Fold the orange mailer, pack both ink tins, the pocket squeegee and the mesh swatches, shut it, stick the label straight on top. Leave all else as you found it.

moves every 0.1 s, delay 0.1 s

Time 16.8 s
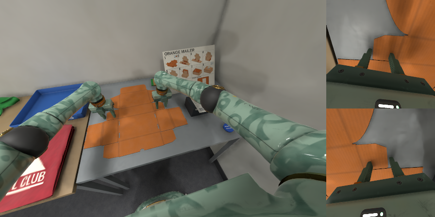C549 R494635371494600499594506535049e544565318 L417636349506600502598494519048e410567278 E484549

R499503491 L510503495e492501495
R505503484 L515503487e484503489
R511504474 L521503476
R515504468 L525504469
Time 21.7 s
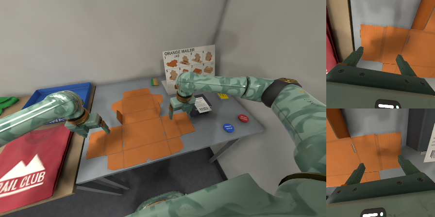C549 R523619339496600499594504535095e593556313 L419618310504600502598496519094e377559250 E484549

R509503498 L493503493
R501500500
L500500500
hold
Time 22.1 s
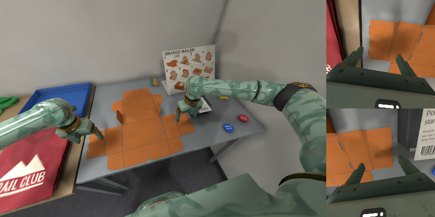C549 R530621337496600499594504535095e599557310 L414621305503600502598496519094e374559244 E484549

hold
R501523500 L500523500
R502544501500499500500 L500544500
R501540500 L501540500
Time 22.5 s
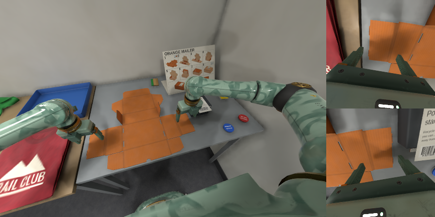C549 R530624338496600499594504535095e598558310 L414624306503600502598496519094e375561244 E484549

R499522499 L502522500
R497509498 L503509500
R495503498 L504504501
R493503497 L507503501500500499500
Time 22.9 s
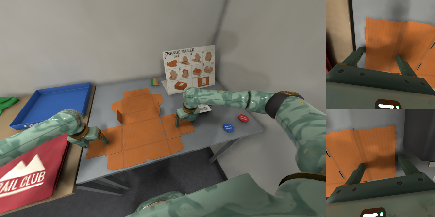C549 R530635338496600499593504536094e596564309 L414635306503600502598497519094e377566245 E484549

R492503497 L509503502
R495502498 L507503501
R495501498501500500500 L507501501501500499500
R495498498504500501500 L507498501504500500500
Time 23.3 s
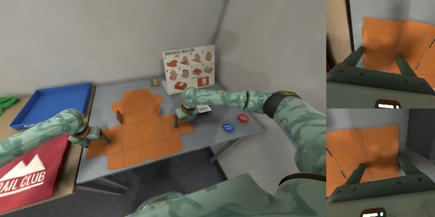C549 R528635338496600499593504535095e595564310 L415635307503600501598497519094e377566246 E484549

R495494498507500503500 L507494501508500500500
R494488498512500506500 L508487502514500501500
R491482497516501507500 L509482502518499502500
R488480498515506507500 L512481504516494501500
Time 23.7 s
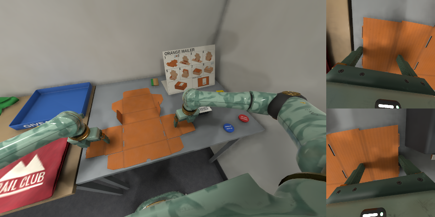C549 R528632337493599513594502535097e600563307 L416632307499599516598498520097e375565240 E484549

R485481500510510507500 L514481507512490499500
R482479497503506512500 L517479507508494491500
R480476493497500517500 L521476505506500483507
R477479491491498519506 L525477505503503478500
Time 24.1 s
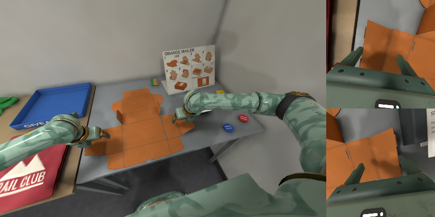C549 R524624338487595527596506526098e602562306 L419624309496596529595494530097e374564239 E484549

R476483493487498517500 L525482506498503479500
R475488494484497509500 L524488507490504485500
R474492494483495500510 L525493508485505492510
R473498493485495497500 L527498508486505496500
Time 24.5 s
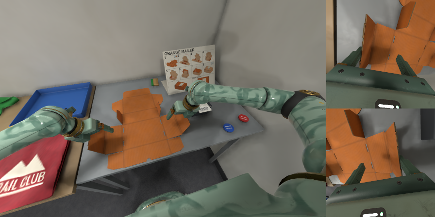C549 R515616335467594510592530525094e602560307 L429616311523594526592470526094e373562239 E484549

R472502492489496497489 L527501508490504497489
R472507491494498499500 L528507506494502498500
R474512492499499499500 L527513506
R477519493501500496500 L524519506499500504500
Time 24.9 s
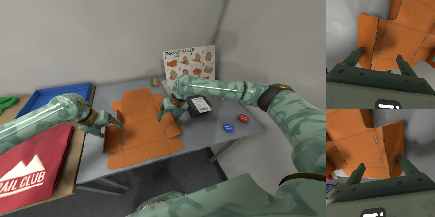C549 R503617331471595492592530526094e589561314 L440617314529595509592470526094e380563253 E484549

R480525494503500492500 L520524505498500508500
R485528496503500492500 L515528504498500509500
R490527497502500493500 L511527503499500507500
R495517498 L506517501500500504500
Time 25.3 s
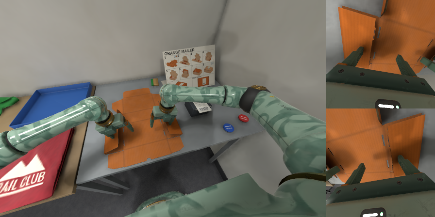C549 R494628329481598494594520527094e574566317 L449628317519598505594481527094e391569262 E484549

R500503499501500499500 L500503500
R508483504502500498500 L491483499500500503500
R517466508502500495477 L480467498499500505476
R528457511502500493500 L470458494498500507500
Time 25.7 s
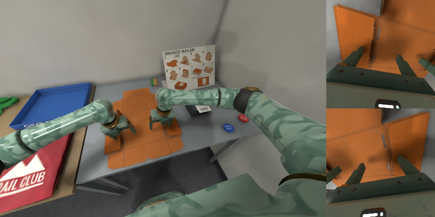C549 R495628329485599496595515527094e574565317 L448628317514599505595485527094e391567263 E484549

R538458511502500492460 L461458490497499508467
R550470513502500492460 L451470486497499508500
R555488515501500493460 L446488484498500507496
R538515510500500495460 L463516489
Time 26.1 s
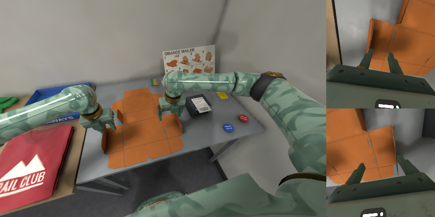C549 R510613334496600500596504527086e583552318 L432613313504600502596496528043e382555259 E484549

R515536503500500497464 L486537495499500502480
R503533500 L498533499
R500518500500500500480 L500517500500500501480
hold
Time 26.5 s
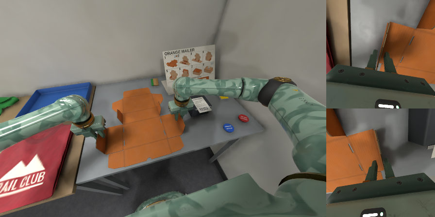C549 R520623337500600500596500527006e588557315 L423623310500600500596500528006e380560253 E484549

R500500499501500499500 L500499499500500501500
R496489499502500495500 L503489501499500505500
R492477498503500490500 L508477502497500510500
R487470496504500488500 L513470504497500512500
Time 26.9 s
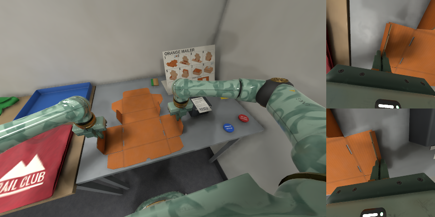C549 R519622337504600501596496527002e587556316 L423622310496600499596504528002e380559255 E484549

R482470495504500490500 L518471505497501511500
R476473494503500491500 L523473506497500509500
R478479494502500492500 L522479505497500508500
R494495498501500498500 L506496501499501503500
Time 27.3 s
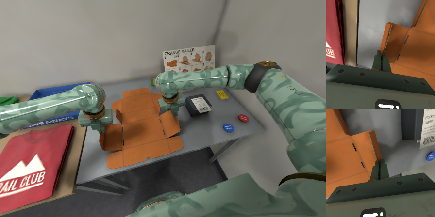C549 R513611335522597506594477526002e572545322 L430611312478597494593523528002e389548268 E484549

R511512502499500504540 L490512496501501496540
R518519503498500508540 L484518494502500492540
R515516500498500509527 L488515493502500490540
R511501484497500511500 L500501481503500488500
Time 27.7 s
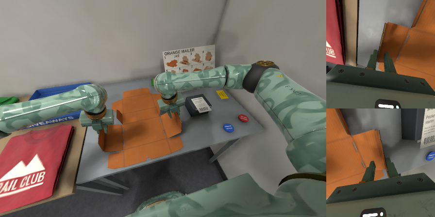C549 R516614336518598505595481527043e578549321 L427614311481598495594519527042e385552264 E484549

R508486468497500512500 L510487468504500488500
R507486459497499510500 L514487461503502490500
R507496459498497507506 L515496461501503493506e486505477
R505505461498496505500 L516505463501504494500
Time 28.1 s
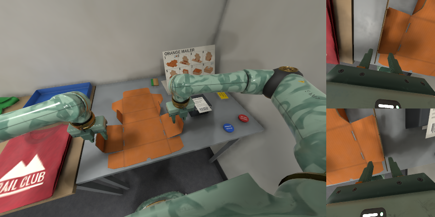C549 R519611323503600502596497529050e591549316 L431611299497600500597503526049e376553253 E484549

R503511463498496505500 L517511465501504494500
R499520467498496505500 L518519472501504495500
R496525474498497505500 L517524480501504495500
R497518486498498503500 L511517490
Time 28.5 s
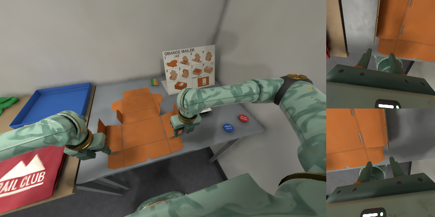C549 R520616309496600500594504534050e594554314 L437616287503600502598496521050e375557247 E484549

R499506495 L504506497
hold
hold
hold
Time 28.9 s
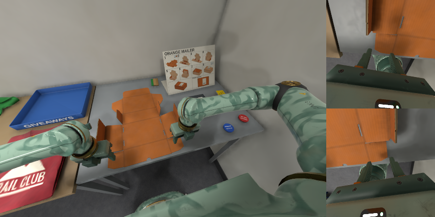C549 R519621305493600498593507535050e595557312 L440621284506600503598493519050e375561246 E484549

hold
L499500500
L499500501
hold
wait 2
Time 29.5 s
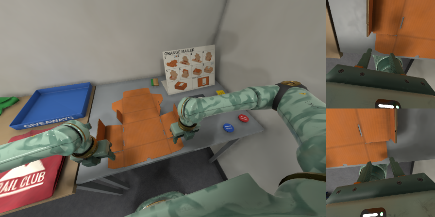C549 R519621305493600498593507535050e595557312 L440621284506600502598493519050e375561246 E484549

R501512501 L500512500
R502524502 L500523501
R502529501e501520493 L500528502
R502527501 L500527502
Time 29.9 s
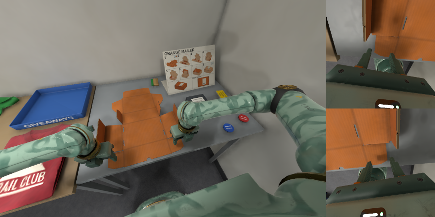C549 R520628306494600498593507535050e595560311 L440628285506600502598494519050e376563245 E484549

R501522501 L500522501
R499515500 L501515501
R497508498 L503508501
R495504498 L505504501
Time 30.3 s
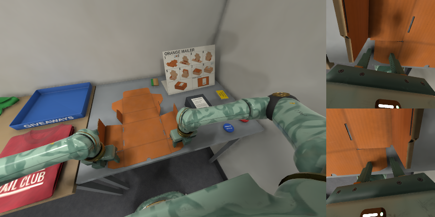C549 R520635307494600499593506535050e594566310 L440635286505600502598495519051e378568246 E484549

R492503497 L508504502
R491503497 L510504502
R494502498500500500500 L507503502
R495501499501500501500 L507502502
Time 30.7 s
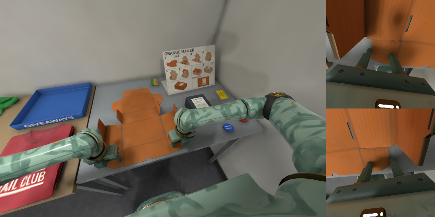C549 R518635306494600498593506535049e593566310 L441635286504600502598496519051e379569247 E484549

R495499499504500502500 L507499502504500498500
R494495499507500504500 L508495502509499499500
R493490498513500506500 L509489501514499500500
R492485497516501507500 L509484501517499501507
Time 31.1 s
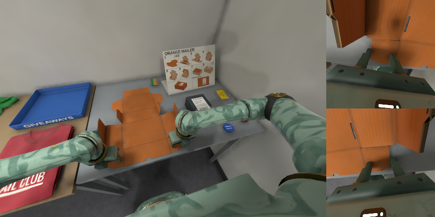C549 R518634306492599506594506535053e593567309 L442634286503599510598495521053e379569246 E484549

R489482497514506507500 L512483502516494501500
R486483497510511507500 L514484504512490499500
R483483496503507511507 L518484504508494491500
R480483493497500517500 L521482504506500483500
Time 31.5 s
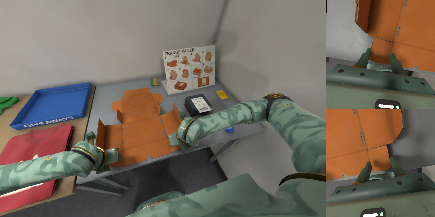C549 R515627306488596526596505526055e592568310 L444627288496595530595495529055e379570246 E484549

R477485491495498521500 L525485504506502479500
R479488493494499519500 L522488505504501481500
R480491494490498515500 L520491505499502482510
R481496495486496511500 L519495505494504483500
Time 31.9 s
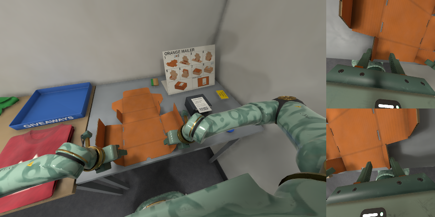C549 R506620303461591515590535525051e599567306 L454621290525591534590465527058e376569239 E484549

R480501496484494505500 L518500506489506488492
R480504495484493499500 L519504507486507493500
R481506495488494497500 L519506506488506496500
R482507495493496498500 L518508505493504498500
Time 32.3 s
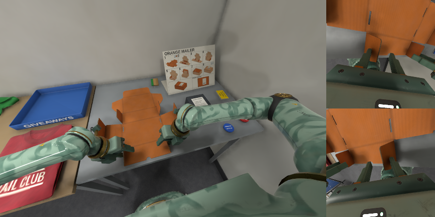C549 R498621301458591494587542525051e595566309 L461622292538591517587458526050e378569244 E484549

R484511494 L516511503497502499500
R486514495499500500500 L515514503
R490517496 L511517503
R494515498500500499500 L507515502500500501500
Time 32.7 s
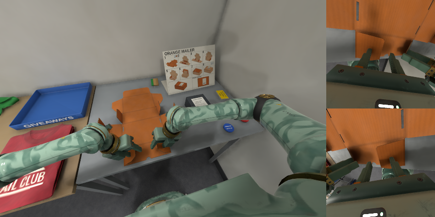C549 R492627299460591488587542525051e587570311 L468627294540591512587458525050e383572251 E484549

R502497500502500493500 L498497499498500508500
R510476503504500486500 L489476497496499514500
R516464505505500483500 L483464496496499517500
R519462506506500482500 L480463494495500518500
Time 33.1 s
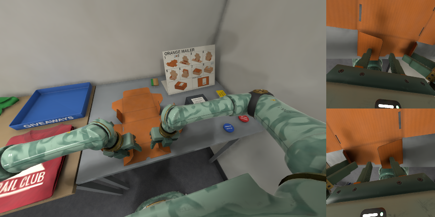C549 R494623299472596492592529526051e581567314 L466623294528596509592471527050e386570256 E484549

R517469508506500481500 L480470497494500519500
R511479511505497482540 L483481500495503519540
R495490520504479488540 L488491500498521513540
R479497528502458495540 L493498499499541505539
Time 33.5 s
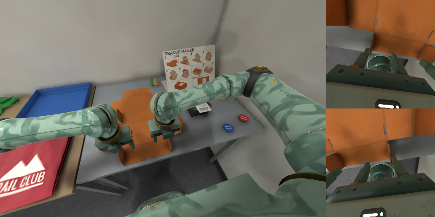C549 R499612304497600499594503533077e572551322 L459612293502600502597497523076e389554268 E484549

R470501532500449498520 L496501498499550501500
R468502532500447499500 L497501499500551501500e499512495
R467505529500447500500 L497501499500551501500
R466509526500447500500 L497501499500551501500
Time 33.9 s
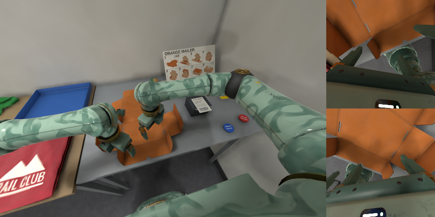C549 R486613317500600499547500588110e560553322 L457613292500600500588500452100e390556267 E484549

R464513523500448500500e464523491 L497502499500551500500e499513494
R465514519500451500500e464522488 L497502499500551500500
R478509511501469500500e477514492 L496502498500551500500
Re493505497 L497501498500548501500
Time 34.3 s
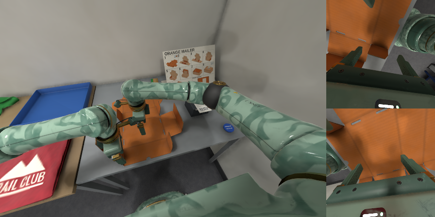C549 R472618326501600499476501597110e545562319 L456614292500600500530500405100e389562265 E484549

R500500500 L499500499500530501500
L500499500500511500500
hold
R500500500500500500500 L500500499
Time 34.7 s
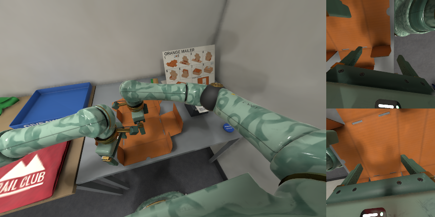C549 R471618326500600500473500596110e543563318 L455614292500600500493500400100e389564263 E484549

hold
hold
hold
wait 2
L501500499
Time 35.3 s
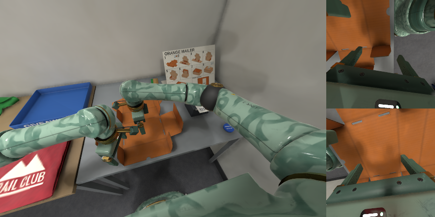C549 R471618327500600500473500596110e543563318 L455614292500600500493500400100e389564263 E484549

hold
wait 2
R498522501 L500513500
R497542502 L500527502
R498544501 L501533503
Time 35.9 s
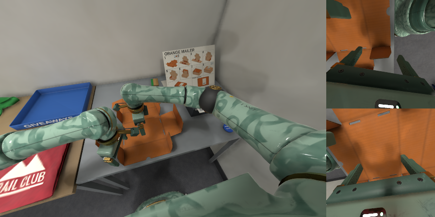C549 R470625327500600500473500596110e542565317 L455618292500600500493500400100e389566263 E484549

R500533501 L501530503501500500500
R501521500 L501518505
R500511499 L501504509
R501512499 L499493511
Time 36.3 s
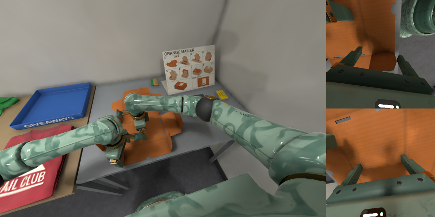C549 R469635328500600500473500596110e540573314 L455628294499600500494500400100e391574261 E484549

L497487511e500494504
L495484513
L494483515501499500495
L492484518501495500500
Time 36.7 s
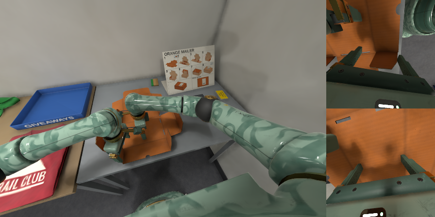C549 R469635328500600500473500596110e540573314 L454623298500600500494500400101e392572263 E484549

L488485520501491501493
L487488522501489501500
L486491523502488501493
L486494523502488501500
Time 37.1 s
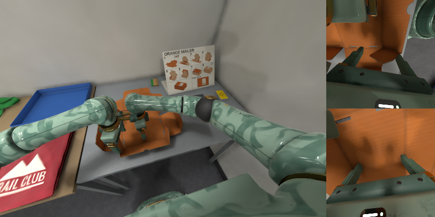C549 R469635328500600500473500596110e540573314 L451617305500600498507498400088e391566266 E484549

L486498524502488501491
L488501522502488500500
L489504520502490500495
L491507518502494501500
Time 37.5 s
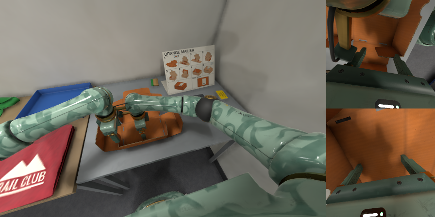C549 R469635328500600500473500596110e540573314 L445616314500600499526499403074e391563267 E484549

R501508499 L493508516
R501491499 L495508512
R500470498500500500460 L496507508
R500452499501500500460 L498507504
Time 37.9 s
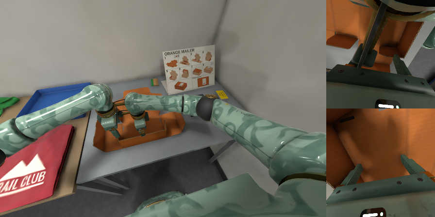C549 R470632327500600500473500596110e541572314 L444616318500600499528499404075e393563268 E484549

R501450496500500500460 L498507502502499501500
R503458485500500500460
R507468472
R510485461
